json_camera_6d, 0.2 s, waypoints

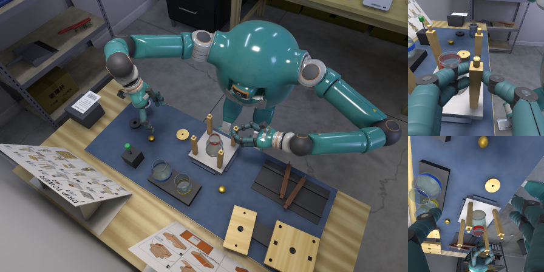R -172 -72 889, 28 54 79, 15 -84 52, 100, tips 0 -59 145, 12 58 147, -12 58 147. L 127 -17 946, -82 -20 54, 49 -74 46, 11, tips 0 14 144, 12 -14 146, -12 -14 146. Base. Camera 943, -3 -53 -85
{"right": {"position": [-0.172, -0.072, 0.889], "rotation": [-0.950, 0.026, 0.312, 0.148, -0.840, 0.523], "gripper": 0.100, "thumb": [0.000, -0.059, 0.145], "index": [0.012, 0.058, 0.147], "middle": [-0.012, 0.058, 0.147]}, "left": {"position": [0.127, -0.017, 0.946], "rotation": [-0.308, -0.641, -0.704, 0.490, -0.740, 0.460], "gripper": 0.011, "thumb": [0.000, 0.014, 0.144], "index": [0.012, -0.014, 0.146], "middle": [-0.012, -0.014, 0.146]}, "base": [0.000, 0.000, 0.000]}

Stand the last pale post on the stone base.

{"right": {"position": [-0.172, -0.072, 0.889], "rotation": [-0.950, 0.026, 0.312, 0.148, -0.840, 0.522], "gripper": 0.100, "thumb": [0.000, -0.059, 0.145], "index": [0.012, 0.058, 0.147], "middle": [-0.012, 0.058, 0.147]}, "left": {"position": [0.127, -0.013, 0.953], "rotation": [-0.309, -0.641, -0.703, 0.496, -0.739, 0.456], "gripper": 0.001, "thumb": [0.000, -0.014, 0.128], "index": [0.012, 0.010, 0.134], "middle": [-0.012, 0.011, 0.134]}, "base": [0.000, -0.001, 0.000]}
